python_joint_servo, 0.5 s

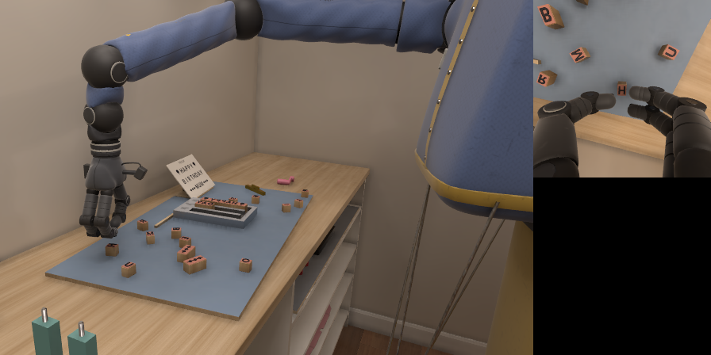R joints 93 4 -112 75 -69 8 65, 833 117 68, 0 1 -100, -12 99 1, 18, tips 0 -21 159, 15 19 160, -15 20 160. Torso joints 801. Base. Camera 328 868 455, 19 -94 -28, -98 -21 5
arm.servo_j([1.622, 0.070, -1.957, 1.305, -1.207, 0.145, 1.134])
arm.gripper.move(0.018)
arm.move_thumb(0.000, -0.021, 0.159)
arm.move_index(0.015, 0.019, 0.160)
arm.move_middle(-0.015, 0.020, 0.160)
torso.move(0.801)
base.move(0.000, 0.000, 0.000)

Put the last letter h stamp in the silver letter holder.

arm.servo_j([1.588, 0.061, -1.970, 1.279, -1.186, 0.127, 1.112])
arm.move_index(0.015, 0.020, 0.160)
